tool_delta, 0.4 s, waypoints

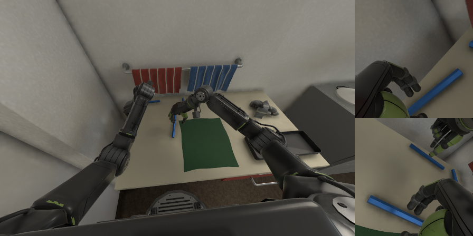R 6 516 401, 0 100 0, -98 0 19, 34, tips 15 22 125, 24 71 125, 6 71 126, -9 40 66, -21 39 60. L -238 518 446, 0 100 0, 99 0 -17, 34, tips 15 -22 125, 24 -71 125, 7 -71 125, -10 -40 66, -21 -39 60. Base. Head -6 50. Camera 1357, 0 77 64, 100 0 0

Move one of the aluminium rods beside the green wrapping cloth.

R497524512500500487500t500500500i500500500r500500500l500501500 L512479508500500487499t500500500i500500500m500500500r500500500l500499500 B500500500 E500500
